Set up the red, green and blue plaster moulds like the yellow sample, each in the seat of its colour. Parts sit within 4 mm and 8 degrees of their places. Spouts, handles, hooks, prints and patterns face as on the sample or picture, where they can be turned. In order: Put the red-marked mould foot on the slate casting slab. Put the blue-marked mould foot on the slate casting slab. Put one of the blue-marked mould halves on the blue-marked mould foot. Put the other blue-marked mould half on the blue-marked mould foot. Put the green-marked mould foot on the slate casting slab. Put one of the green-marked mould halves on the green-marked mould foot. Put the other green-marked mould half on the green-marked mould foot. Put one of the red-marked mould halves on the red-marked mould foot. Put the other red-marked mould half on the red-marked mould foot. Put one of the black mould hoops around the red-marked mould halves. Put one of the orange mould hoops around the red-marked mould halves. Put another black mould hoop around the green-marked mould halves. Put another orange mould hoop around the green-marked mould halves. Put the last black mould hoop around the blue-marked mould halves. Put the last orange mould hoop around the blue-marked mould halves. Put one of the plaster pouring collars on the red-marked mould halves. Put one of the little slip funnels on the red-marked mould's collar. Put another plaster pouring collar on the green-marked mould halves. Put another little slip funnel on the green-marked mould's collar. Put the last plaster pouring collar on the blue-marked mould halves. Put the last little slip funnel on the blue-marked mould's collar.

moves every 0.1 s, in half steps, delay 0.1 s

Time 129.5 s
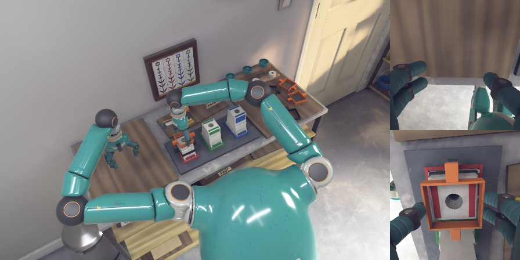C550 R468746446501600501454499589066t500457645i512540646m488540646e541680438 L413733412500600501589500545070t500545645i512457647m488457647e393696343

R500508500
R500510500
R500512500
R500520500
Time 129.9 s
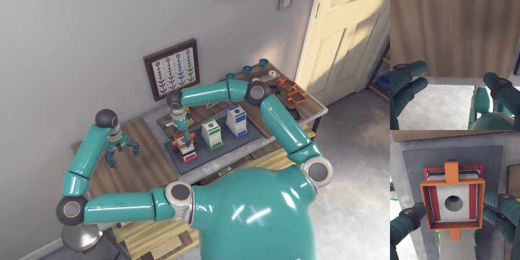C550 R468748446501600501454499589066t500457645i512540646m488540646e541681438 L413733412500600501589500545070t500545645i512457647m488457647e393696343

R500526500
R500530500
R500530500
R502528501
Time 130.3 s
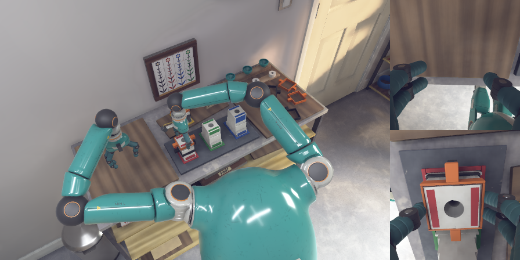C550 R468752446501600501454499589066t500457645i512540646m488540646e541683439 L413733412500600501589500545070t500545645i512457647m488457647e393696343

R500522500
R500516500
R500514500
R500508500
R500500500
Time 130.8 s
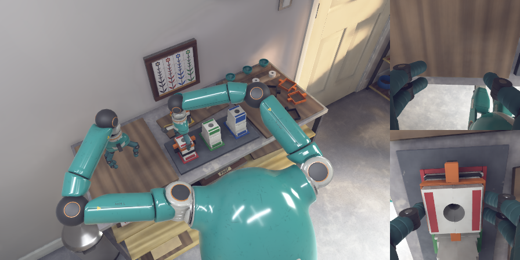C550 R468753446501600501454499589066t500457645i512540646m488540646e540684439 L413733412500600501589500545070t500545645i512457647m488457647e393696343

R500500500
R500500500
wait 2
Rt500513499i500489499m500489499
Rt500501500i500500501m500500501
Rt500499500i500501500m500501500
Rt500498500i500503500m500503500
Rt500497500i500503500m500503500
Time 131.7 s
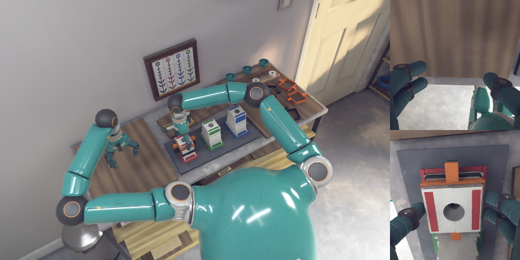C550 R468753446501600501454499589071t500455645i512543647m488543647e540684439 L413733412500600501589500545070t500545645i512457647m488457647e393696343

Rt500493500i500508500m500508500
Rt500487500i500513500m500513500
Rt500490500
hold
Rt500499500
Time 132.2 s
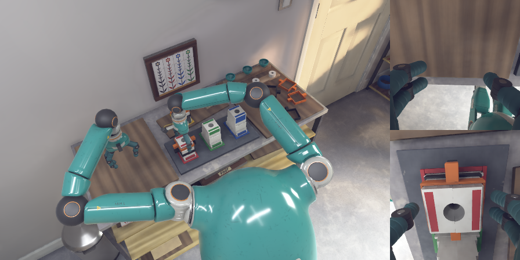C550 R468753446501600501454500589093t500444645i512554647m488553647e540684439 L413733412500600501589500545070t500545645i512457647m488457647e393696343

hold
hold
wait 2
R500488500e502490494
R502464501e501480490
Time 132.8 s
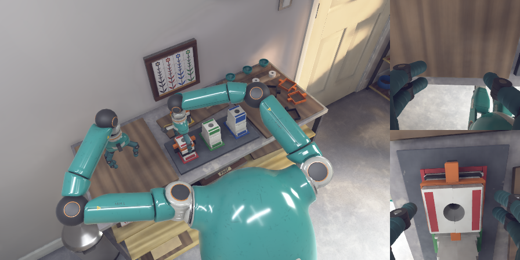C550 R468753446501600501454500589096t500443645i512556647m488556647e540684439 L413733412500600501589500545070t500545645i512457647m488457647e393696343

R508446503500498500500e510474491
R519444507500494500500
R534450512500490500500
R551458518500486500500
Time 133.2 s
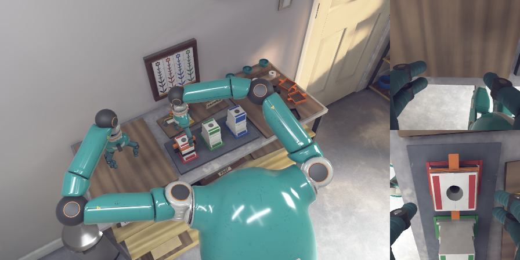C550 R470742447501600501451499587096t500443645i512556647m488556647e543679438 L413733412500600501589500545070t500545645i512457647m488457647e393696342

R567464526500482500500
R582472531500478500500e579478523
R592482534500474500500e590482523
R598490534498472499500e596492523
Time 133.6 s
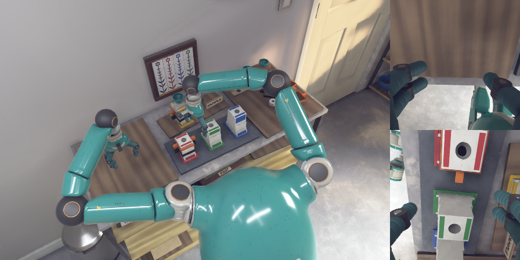C550 R486735453500600502439499579096t500443645i512556647m488556647e557674442 L413733412500600501589500545070t500545645i512457647m488457647e393696342

R602496536499474497500e598502522
R603498538501474498500e598506517
R603500538500474500500e597510513
R602502536498474499500e595512506
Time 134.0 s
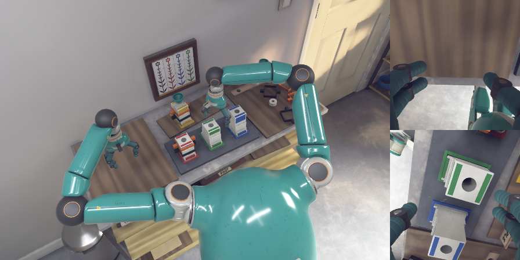C550 R508734461500600502424499565096t500443645i512556647m488556647e578673447 L413733412500600501589500545070t500545645i512457647m488457647e393696342

R604504536499474497500e593516501
R602504536501472498500e589518495
R601502537500472500500e588520490
R601502537500474500500e583522487
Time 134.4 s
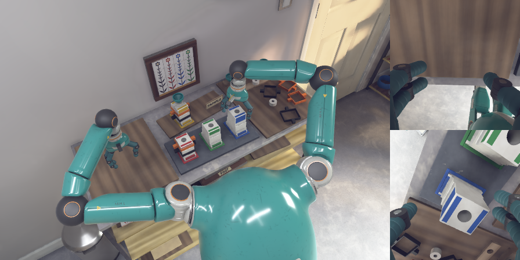C550 R530735468500600501413499549096t500443645i512556647m488556647e599677447 L413733412500600501589500545070t500545645i512457647m488457647e393696342

R603502538501474498500e578522483
R604504536501474498500e573522479
R602502536500474500500e568522475
R604504536498472499500e564524474
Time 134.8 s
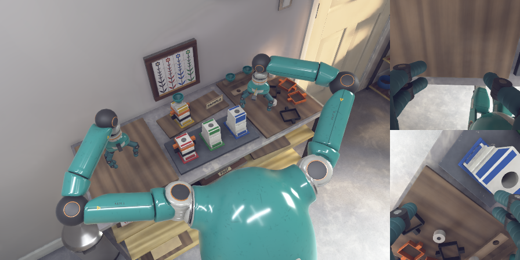C550 R552735476500600501405499531096t500443645i512556647m488556647e617681443 L413733412500600501589500545070t500545645i512457647m488457647e393696342

R601506537499472497500e558524474
R598510536501474498500e551524475
R593518532501476498500e545522475
R583526529501478498500
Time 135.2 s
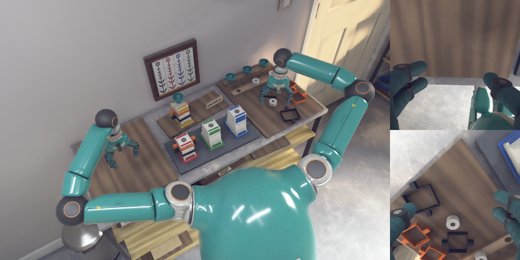C550 R574737484500600501401500511096t500443645i512556647m488556647e630687438 L413733412500600501589500545070t500545645i512457647m488457647e393696342

R572534525500478500500
R564540524500480500500
R554548521501480498500
R543556515501482498500
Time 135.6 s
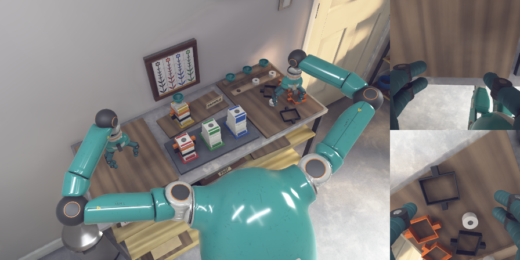C550 R589745490500600500400500496096t500443645i512556647m488556647e637692434 L413733412500600501589500545070t500545645i512457647m488457647e393696342

R532564511500484500500
R525568509500486500500
R513562505500490500500e507512498
R506552502502494501500e502506501
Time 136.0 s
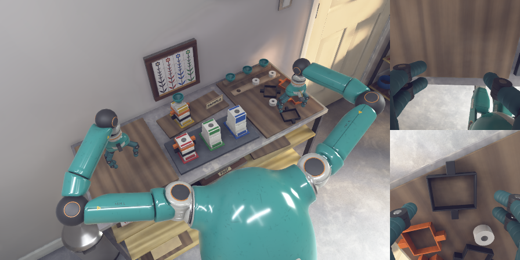C550 R595759492500600500401500484096t500443645i512556647m488556647e640697433 L413733412500600501589500545070t500545645i512457647m488457647e393696342

R502536501
hold
hold
hold
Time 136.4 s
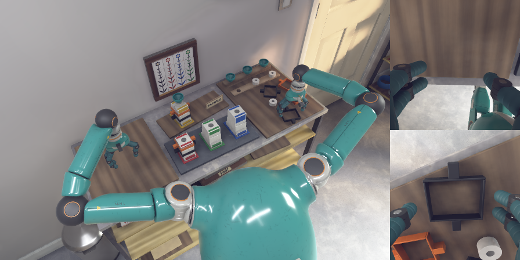C550 R596765492500600501402500483096t500443645i512556647m488556647e641698433 L413733412500600501589500545070t500545645i512457647m488457647e393696343

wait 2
R497512501498500499500
R497524503
R499528502
R500522500
